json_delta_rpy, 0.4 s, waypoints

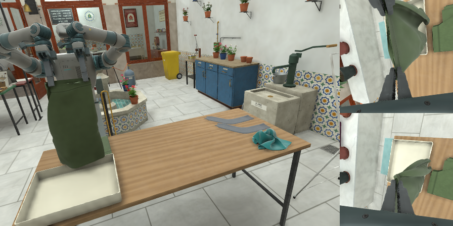R 786 -58 531, 45 0 -90, -90 0 -45, 6. L 787 95 531, 45 0 -89, -89 1 -45, 6. Base. Camera 1851 146 728, -87 31 -39, 36 93 -7

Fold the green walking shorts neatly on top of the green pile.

{"right": {"position": {"x": 27.0, "y": -1.6, "z": -26.6}, "rotation": {"roll": 0.0, "pitch": -3.6, "yaw": 0.0}}, "left": {"position": {"x": 26.8, "y": -0.3, "z": -26.2}, "rotation": {"roll": 0.2, "pitch": -3.2, "yaw": 0.2}}, "base": {"forward": -0.2, "left": 0.0, "turn_left": 0.0}}
